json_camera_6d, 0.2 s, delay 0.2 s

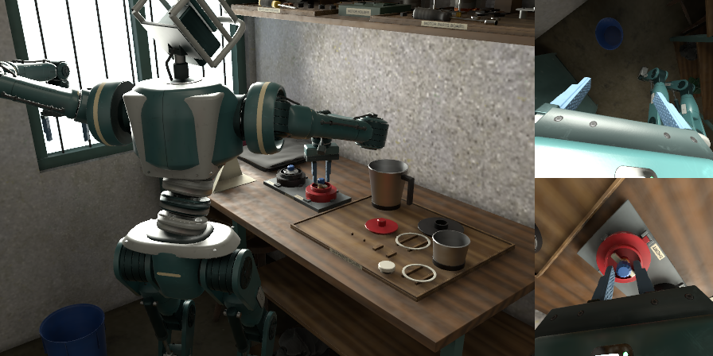R 185 2 1835, 3 93 37, -99 7 -12, 33. L -629 -130 1683, 2 93 37, 100 0 -8, 110. Base. Camera 779, -3 -93 -38
{"right": {"position": [0.185, 0.002, 1.835], "rotation": [0.135, 0.368, -0.920, -0.990, 0.075, -0.116], "gripper": 0.033}, "left": {"position": [-0.629, -0.130, 1.683], "rotation": [0.071, -0.371, 0.926, 0.997, 0.004, -0.075], "gripper": 0.110}, "base": [0.000, 0.000, 0.000]}

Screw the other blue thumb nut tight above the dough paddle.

{"right": {"position": [0.185, 0.002, 1.836], "rotation": [-0.544, 0.330, -0.771, -0.838, -0.185, 0.513], "gripper": 0.017}, "left": {"position": [-0.629, -0.130, 1.683], "rotation": [0.071, -0.371, 0.926, 0.997, 0.004, -0.075], "gripper": 0.110}, "base": [0.000, 0.000, 0.000]}
